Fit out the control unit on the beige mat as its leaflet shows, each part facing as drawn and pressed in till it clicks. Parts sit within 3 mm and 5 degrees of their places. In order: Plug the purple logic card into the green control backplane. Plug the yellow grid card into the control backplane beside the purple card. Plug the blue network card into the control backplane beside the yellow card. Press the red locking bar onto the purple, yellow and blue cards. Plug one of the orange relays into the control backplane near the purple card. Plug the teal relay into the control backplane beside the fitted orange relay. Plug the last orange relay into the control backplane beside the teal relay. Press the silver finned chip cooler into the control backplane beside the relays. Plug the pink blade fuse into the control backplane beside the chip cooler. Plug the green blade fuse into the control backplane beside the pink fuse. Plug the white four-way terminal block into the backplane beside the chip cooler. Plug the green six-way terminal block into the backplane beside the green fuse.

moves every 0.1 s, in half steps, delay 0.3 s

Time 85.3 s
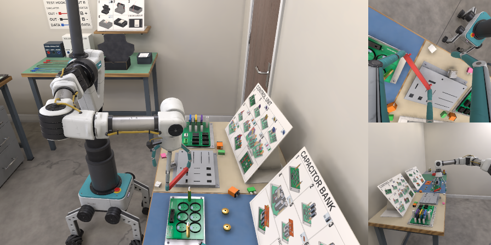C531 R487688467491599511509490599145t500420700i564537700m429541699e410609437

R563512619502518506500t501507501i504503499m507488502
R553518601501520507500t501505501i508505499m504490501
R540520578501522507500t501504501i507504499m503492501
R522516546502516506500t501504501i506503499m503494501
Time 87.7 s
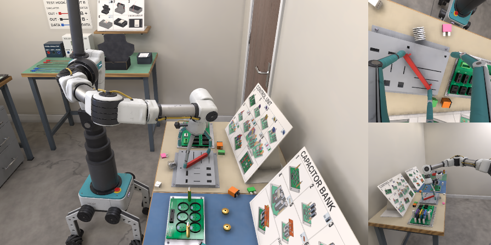C531 R506694501485598515531491595144t500420699i563536700m429542699e437609451

R497498503t500502500i502501500m502497501
R497500503t500499500i505503500m499500500
Rt500498500i505503500m498500500
Rt500498500i504502500m498500500
R498498501t500497500i503502500m498501500
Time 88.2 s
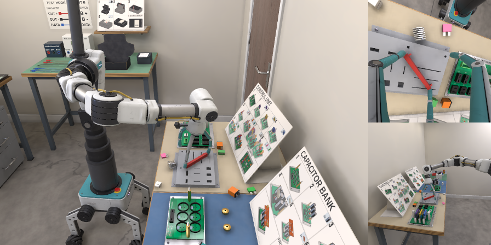C531 R506694501485598515531491595144t500420700i562536701m429542699e437609451

Rt500495500i507504499m496502500
Rt500490500i512507499m492504500
Rt500489500i514508499m491504500
hold
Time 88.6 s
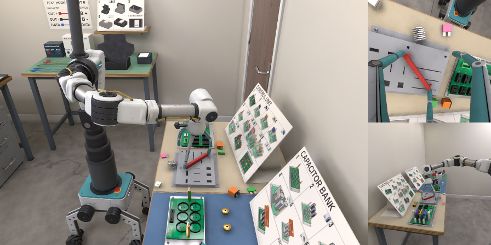C531 R506695501485598515531490595151t500417700i567539701m427543699e437609451

Ri504502499
R497488503
R497464503
R498448501500492497500
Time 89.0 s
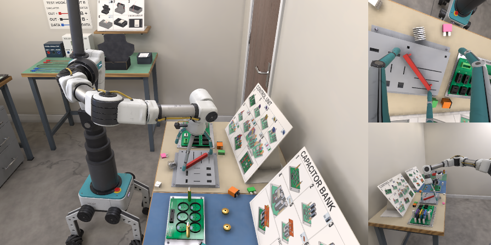C531 R506695500485598515531491595175t500404699i583548700m416548699e437609451

R498454501502474493500
R498474501504454492500
R502488499504438489500e501496502
R503490497506432488500t500505500i496498500m505497500
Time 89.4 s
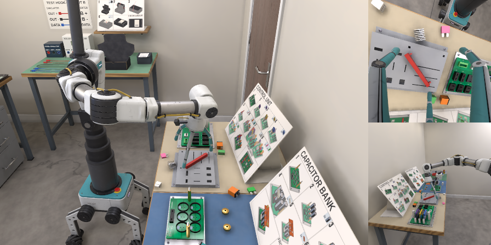C531 R506689500486598514528490595175t500404699i583548699m416548699e437608451

R505490496506428488500i495498500
R506492495506428488500t500505500i496498500m505497500
R508494491506428488500i497498501m504498501
R508494491506428488500t500503501i496498502m505497502
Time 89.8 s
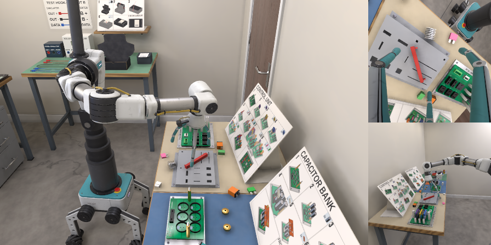C531 R507687500488598513493486599173t500407700i581546700m420546699e436606451

R510492490504428489500t500501500i499500500m501500500
R510494490504428489500t500502500i498499500m503499500
R514496489504428489500m502499500
R513496487504428489500t500499499i501500499m497501499e500500500
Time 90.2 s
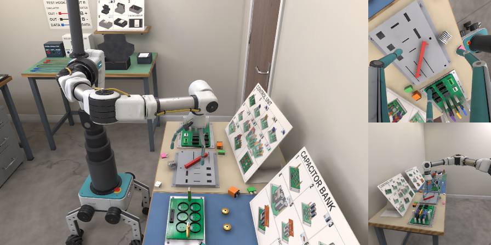C531 R508686498489599511451485586162t500411700i576544701m426543701e436607451

R513496484502428490500i502501499
R514496486502428490500t500499500
R514496486502428490500m499501500
R514498486502428490500
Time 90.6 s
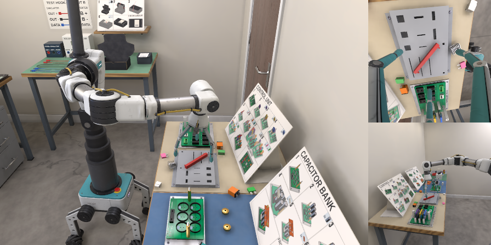C531 R511686495491599509419487558162t500412699i576544700m425543700e436608451

R513498484501426492500
R513498487501426492500
R513500487501426492500
R513500487501428492500
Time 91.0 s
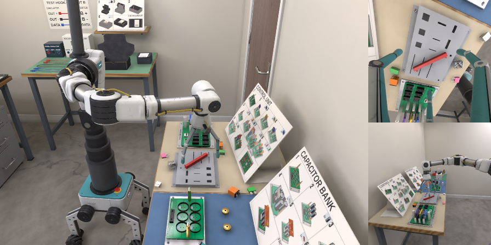C531 R514686492493599507402492518165t500411700i577544700m423545699e437608451

R510502487499428493500
R511502488499428493500e501500502
R510502490499426493500
R508502491499426493500
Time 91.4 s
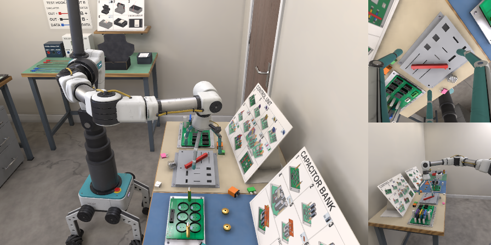C531 R516687489495600506403497475165t500411700i577544700m423545699e437609451

R507502492498428494500
R505504493498428494500
R505504496498428494500
R502504499497432497500
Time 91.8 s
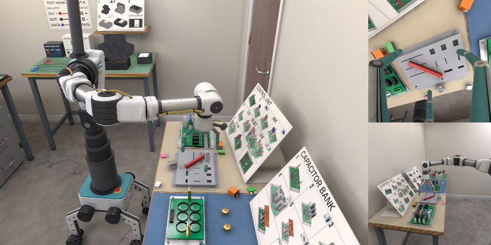C531 R518687487497600503423500436165t500411700i577544700m423545699e438609452

R500502500497442497500
R500502503497456497500
R498500501499474498500
hold
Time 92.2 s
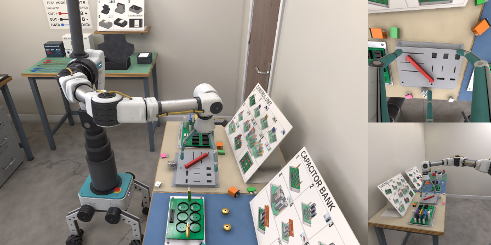C531 R519689486499600501455500411165t500411700i577544700m423545699e438610452

hold
hold
hold
hold
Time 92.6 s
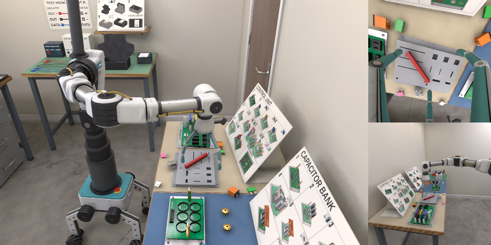C531 R520689486499600500470500405165t500411700i577544700m423545699e438610451

hold
R498506504499500498500
R498516507
R498526507
R498526504
R500526503
R498524501
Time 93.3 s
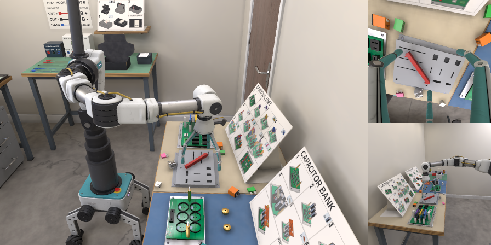C531 R520691486500600500470500405165t500411700i577544700m423545699e438610451

R497520503
Rt500503500i498499500m503498500e500502500
R498502501t500508500i493496500m508496500
Rt500501501i498499501m503499501
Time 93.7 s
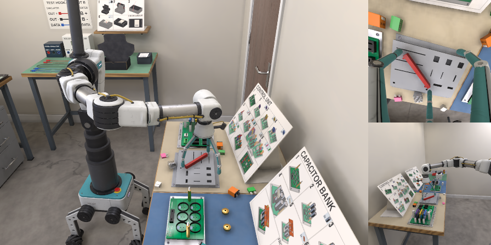C531 R520696486500600500470500405165t500411700i577544700m423545699e438613452

Rt500506501i492495502m508495502
Rt500512501i486492502m514491502
R498498504t500513501i484491502m516490502
Rt500512502i490494501m514488502
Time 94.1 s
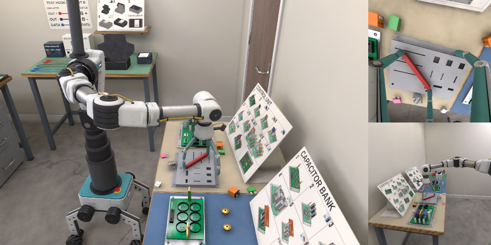C531 R520697486500600500470500405152t500416701i571541701m429541700e438612452

Rt500511501i495497500m512485502
Rm511484502
hold
Rt500509502i502501500m508485502
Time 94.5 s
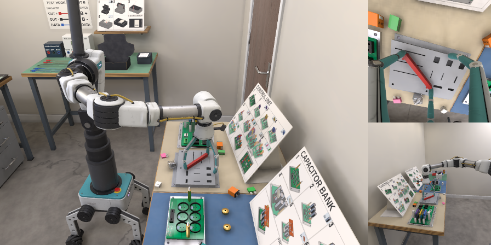C531 R520697486500600500470500405136t500420700i555532702m434544700e438612452

Rt500507501i506503499m505488501
Rt500505501i508505499m502490501
R498482501t500507501i505503499m505490501
R498456501t500508502i499499500m510489502
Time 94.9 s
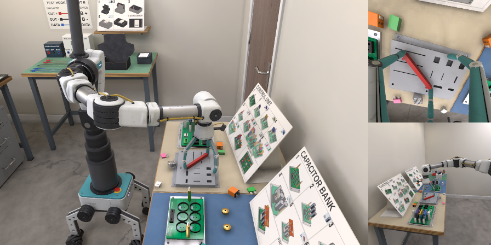C531 R520697486500600500470500405137t500419699i556532702m432542700e438612452

R498432504503506497500t500511502i494496501m515487502
R496422508507518499500i493496501
R496424511514536501500m514486503
R499434514521552504500i499500500m510486502
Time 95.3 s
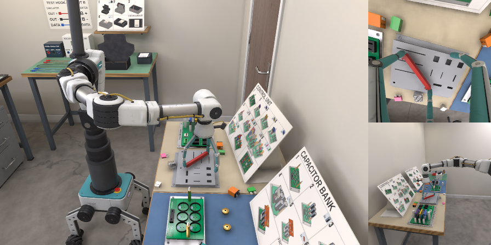C531 R520693486500600500469500405141t500420700i560534701m431541700e438612452

R497442518525562505500t500508502i504503500m507488502
R496446524526566507500t500506501i507504499m505490501
R494450528527568511500t500506501i507504499m504491501e485494491
R495452532528568513500t500510501i499499500m510487502e492498493
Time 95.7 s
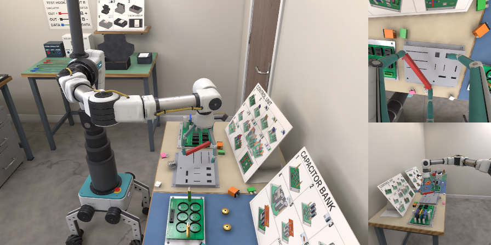C531 R520681488500600509449508414136t500420700i554532702m432542700e436609451

R495454538528568516500t500512502i494496501m514486503e492500493
R496458542528568519500i493496501
R494462546529566523500m513486503
R493462549529564526500t500510502i501500500m510487502
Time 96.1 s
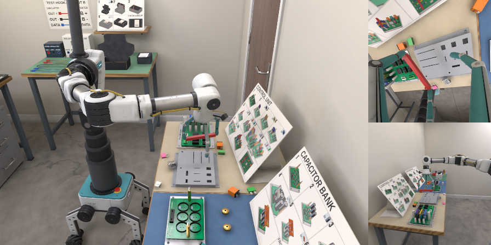C531 R519673494501597525419515443140t500420700i559534702m431541699e434608449

R493466552530564527500t500509502i503502500m509488502
R493470555528562529500t500508501i505503499m508489501
R492474558528562531500t500510501i500500499m511486502
R492474560529560536500t500511501i497498500m513485502
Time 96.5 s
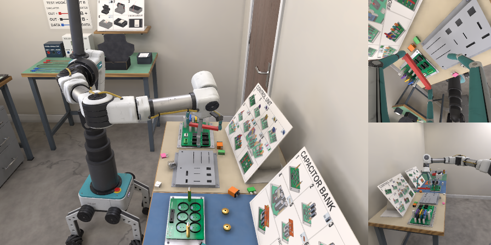C531 R519666504501591542401508486137t500420700i556532702m431542700e432609448

R493476562530558537500t500511502m512486503
R493478562530556540500t500508502i502501500m508488502e499508498
R493482565530554543500t500505501i507504499m505490501
R493484565528554544500t500504501i508505499m504492501
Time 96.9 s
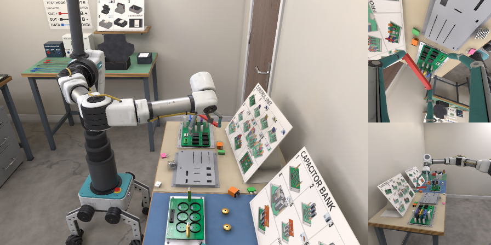C531 R518661515502582556403488522136t500420699i555532702m431542700e431611447

R492490566529552546500t500507501i503502500m508490502
R493492565531550547500t500511502i494497501m514487503
R493494565530546550500i492495501m515487503
R493496565530544553500t500512502m515486503
